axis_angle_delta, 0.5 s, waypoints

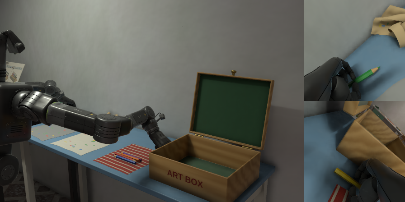R 416 -627 -3, 1 0 -100, -18 -98 0, 14, tips 17 26 106, 17 67 108, 7 44 74, -10 40 66, -22 39 60. L 635 181 35, 0 0 -100, -97 26 -1, 2, tips 18 -33 107, 19 -56 108, 6 -44 64, -10 -42 57, -22 -41 52. Base. Camera -765 -1268 615, 83 50 -25, 51 -86 -1

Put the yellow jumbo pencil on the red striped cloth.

right position: 0.0 0.0 -0.2; gripper: 0.7; thumb: 0.0 0.5 0.0; index: 0.0 -0.5 0.0; middle: 0.0 0.0 0.0; ring: 0.0 0.0 0.0; little: 0.0 0.0 0.0
left position: 0.0 0.0 0.0; gripper: 0.0; thumb: 0.0 -0.4 -0.2; index: 0.1 0.5 -0.3; middle: 0.0 0.0 0.0; ring: 0.0 0.1 0.1; little: 0.1 0.1 0.1
